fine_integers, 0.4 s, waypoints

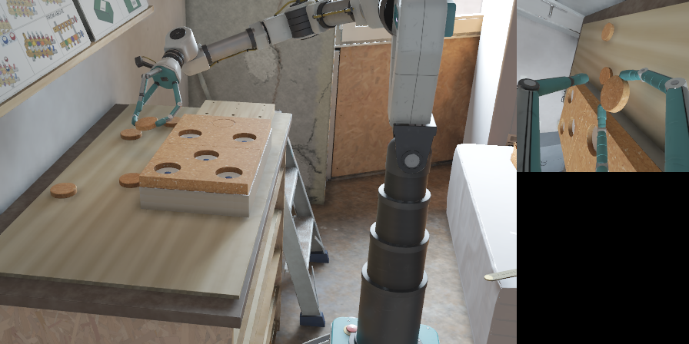R 662 -105 119, 13 88 -45, -20 -42 -88, 58, tips 0 -32 199, 33 17 199, -33 17 199. Base. Camera 170 1370 690, 12 -90 -43, -99 -14 1
66189,-10543,11871,-20175,2873,-51,5794,0,-3199,19881,3346,1669,19888,-3278,1655,19914,0,0,0

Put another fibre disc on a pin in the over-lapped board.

55579,-9181,14740,-18747,-859,1029,4310,0,-3195,19884,2622,1502,19782,-2575,1505,19805,-4,-14,-1
